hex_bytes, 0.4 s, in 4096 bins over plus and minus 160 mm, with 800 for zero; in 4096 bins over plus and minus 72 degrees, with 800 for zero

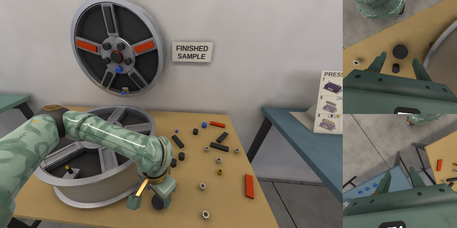R 494 245 18, 0 100 1, -93 0 36, 50. L -44 457 203, 0 100 1, -75 -1 66, 71. Base. Head 21 34. Camera 527, 0 56 83, 100 0 0

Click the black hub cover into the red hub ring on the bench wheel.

8008008008008008008B980C80E8828008008005AE800800800800800
